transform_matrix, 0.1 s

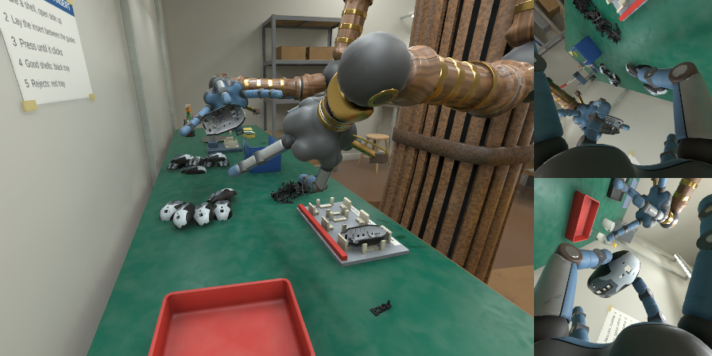R 564 -56 322, 0 97 -22, 34 21 92, 55, tips 0 -37 179, 132 0 168, 0 38 179, -136 0 166. L 450 124 241, 2 -80 -60, -16 59 -79, 72, tips 0 46 179, 146 0 158, 0 -46 179, -146 0 158. Camera 651 644 401, -23 -91 -35, -97 25 -1
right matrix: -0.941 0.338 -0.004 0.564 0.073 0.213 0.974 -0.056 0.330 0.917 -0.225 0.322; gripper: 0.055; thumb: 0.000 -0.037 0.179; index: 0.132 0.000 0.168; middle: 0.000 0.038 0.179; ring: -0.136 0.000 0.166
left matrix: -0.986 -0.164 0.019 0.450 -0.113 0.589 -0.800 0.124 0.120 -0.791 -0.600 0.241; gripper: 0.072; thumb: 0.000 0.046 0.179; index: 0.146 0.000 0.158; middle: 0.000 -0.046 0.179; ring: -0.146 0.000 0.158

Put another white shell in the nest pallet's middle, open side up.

right matrix: -0.939 0.342 -0.034 0.551 0.010 0.126 0.992 -0.025 0.343 0.931 -0.122 0.342; gripper: 0.041; thumb: 0.000 -0.034 0.178; index: 0.133 0.000 0.167; middle: 0.000 0.034 0.177; ring: -0.138 0.000 0.164
left matrix: -0.980 -0.200 0.006 0.478 -0.102 0.470 -0.877 0.120 0.173 -0.860 -0.480 0.262; middle: 0.000 -0.045 0.179; ring: -0.145 0.000 0.158
